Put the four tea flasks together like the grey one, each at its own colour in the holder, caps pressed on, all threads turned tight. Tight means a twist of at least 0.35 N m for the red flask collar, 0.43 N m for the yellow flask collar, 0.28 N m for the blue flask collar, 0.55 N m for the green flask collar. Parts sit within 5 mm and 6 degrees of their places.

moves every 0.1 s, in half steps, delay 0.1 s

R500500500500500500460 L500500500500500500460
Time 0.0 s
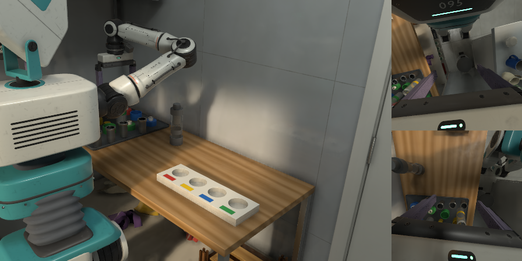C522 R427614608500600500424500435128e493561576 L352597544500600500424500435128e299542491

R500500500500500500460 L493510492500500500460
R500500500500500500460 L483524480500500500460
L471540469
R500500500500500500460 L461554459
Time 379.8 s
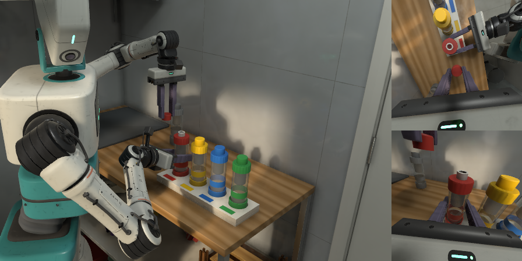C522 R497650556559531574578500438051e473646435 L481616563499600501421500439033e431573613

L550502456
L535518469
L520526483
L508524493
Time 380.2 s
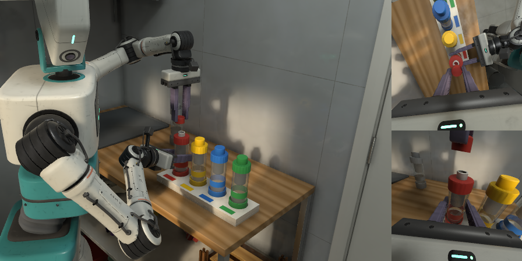C522 R497650556559531574578500438051e473646435 L492616553500600500421500439033e442567606

L501514498
hold
L500500500
hold
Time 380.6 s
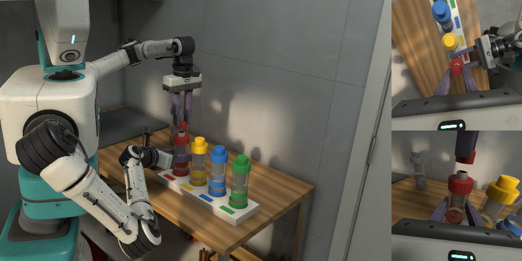C522 R497650556559531574578500438051e473646435 L493619552500600500421500439033e443569606

hold
hold
L500512500500492500500
L500522500500482500500
L500522500500472500500
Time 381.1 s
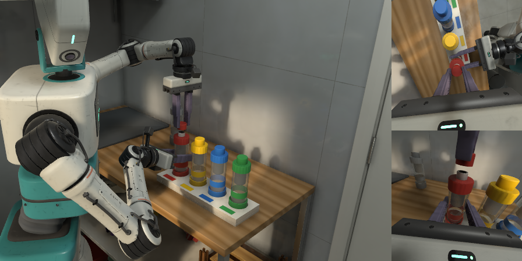C522 R497650556559531574578500438051e473646435 L493621552500600500424500435033e443569606

L500516500500466500500
L500512500500462500500
L500506500500462500500
L500504500500462500500
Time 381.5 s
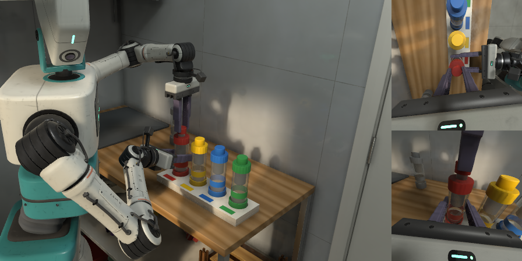C522 R497650556559531574578500438051e473646435 L493624552500600500443500418033e443570606

L500504500500462500500
L500504500500462500500
L500502500500464500500e498492499
L500500500500478500500
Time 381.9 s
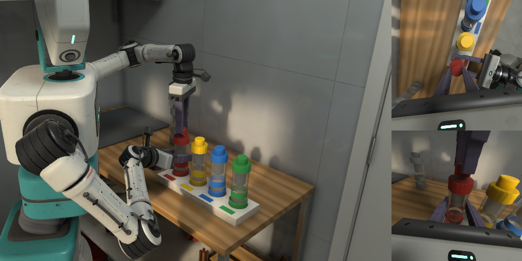C522 R497650556559531574578500438051e473646435 L493625552500600500469500405033e443570606

hold
hold
L500506500500500500500
L500510500
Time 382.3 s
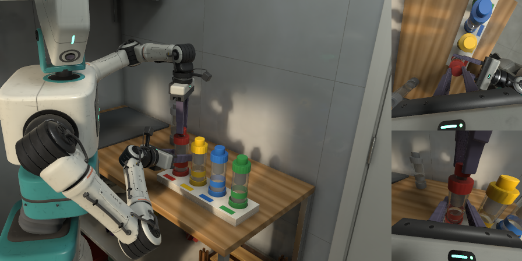C522 R497650556559531574578500438051e473646435 L493625552500600500475500403033e443569606

L500510500
R500500500500500500518 L500506500500500500510
L500504500500500500509
hold
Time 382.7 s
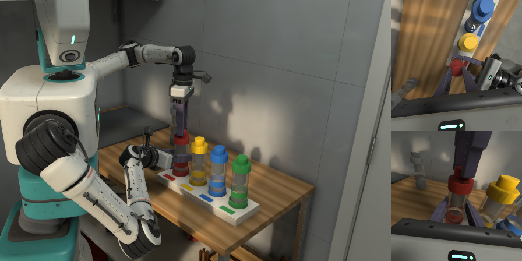C522 R497650556559531574578500438051e473646435 L493626552500600500475500403033e443570606

hold
hold
hold
hold
R500500500
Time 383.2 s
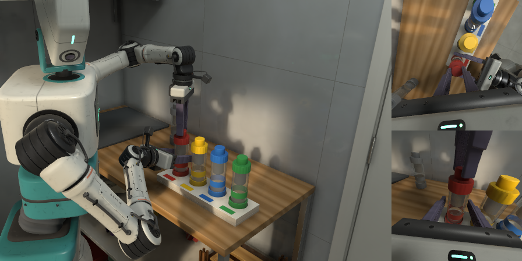C522 R497650556559531574578500438069e473646435 L493626552500600500475500403039e443570606

L500498500
L500490500
L500482500
L500480500
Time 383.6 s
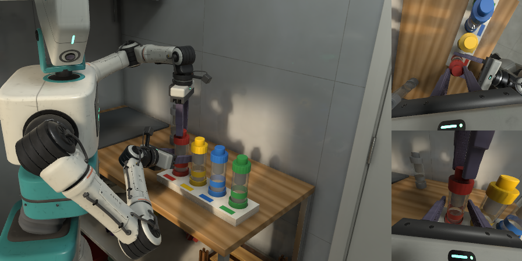C522 R497650556559531574578500438069e473646435 L493626552500600500475500403042e443570606

L500484500
L500490500
hold
hold
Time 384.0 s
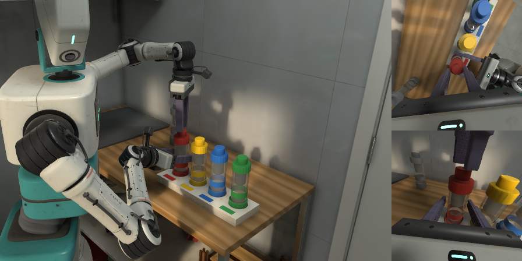C522 R497650556559531574578500438069e473646435 L493623552500600500475500403042e443569606

L500502500500500500471
hold
L500500500
hold
hold
